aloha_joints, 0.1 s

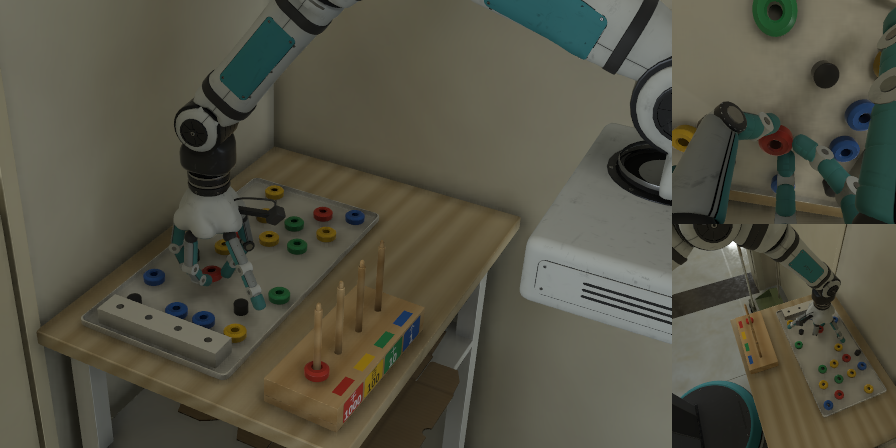R joints -6 61 82 0 37 -44, 661 68 38, 0 0 -100, 63 77 0, 23, tips 0 -20 145, 108 -35 134, 10 13 143, -12 20 146, -107 -35 135. Torso joints 765. Base. Camera -53 1099 915, 38 -76 -53, -89 -46 3
[-0.112, 1.061, 1.432, 0.000, 0.645, -0.772, 0.15, 0.000, -0.020, 0.145, 0.108, -0.035, 0.134, 0.010, 0.013, 0.143, -0.012, 0.020, 0.146, -0.107, -0.035, 0.135, 0.765, 0.000, 0.000, 0.000]

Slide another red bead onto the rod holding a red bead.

[-0.149, 0.941, 1.587, -0.002, 0.612, -0.600, 0.05, 0.000, -0.013, 0.141, 0.102, -0.033, 0.139, 0.009, 0.013, 0.144, -0.009, 0.009, 0.141, -0.101, -0.033, 0.140, 0.765, 0.000, 0.000, 0.000]
